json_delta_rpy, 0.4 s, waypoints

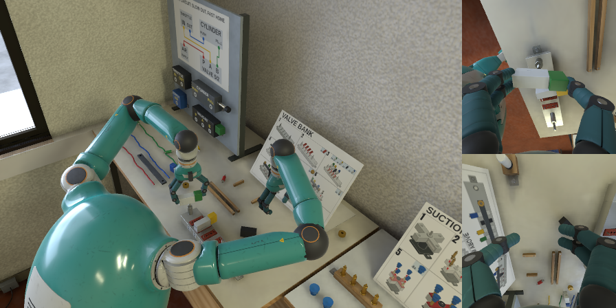R 504 -241 127, 0 0 -100, -97 25 0, 59, tips 0 -38 137, 12 37 138, -12 38 138. L 347 17 129, 0 1 -100, 85 -53 -1, 79, tips 0 50 146, 12 -46 146, -12 -46 146. Base. Camera -302 -701 1048, 61 50 -61, 64 -77 1

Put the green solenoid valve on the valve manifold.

{"right": {"position": {"x": 0.0, "y": -0.1, "z": -0.4}, "thumb": {"thumb_x": 0.0, "thumb_y": -0.9, "thumb_z": -0.8}, "index": {"index_x": 0.0, "index_y": 0.3, "index_z": -0.8}, "middle": {"middle_x": 0.0, "middle_y": 1.9, "middle_z": 1.2}}, "left": {"position": {"x": 5.9, "y": -38.7, "z": -39.8}, "rotation": {"roll": -0.3, "pitch": -0.5, "yaw": 16.7}, "grip": 0.51, "thumb": {"thumb_x": 0.0, "thumb_y": -18.9, "thumb_z": -1.3}, "index": {"index_x": 0.0, "index_y": 15.2, "index_z": -1.1}, "middle": {"middle_x": 0.0, "middle_y": 14.2, "middle_z": -1.0}}, "base": {"forward": 0.0, "left": 0.2, "turn_left": 0.0}}
